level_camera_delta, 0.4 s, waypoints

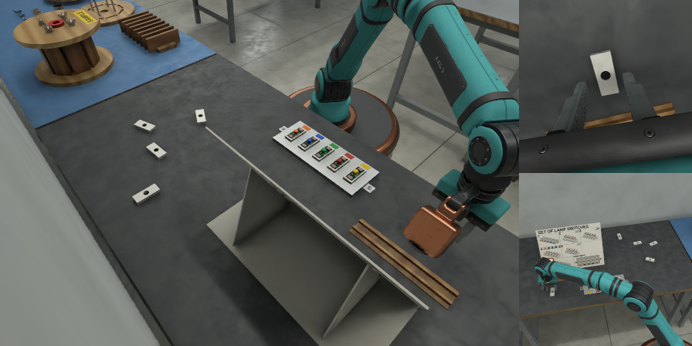R 382 588 380, 0 100 0, 60 0 -80, 42. Base. Camera 636, -1 74 67, 100 1 0

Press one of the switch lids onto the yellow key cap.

R500531499 B500500500
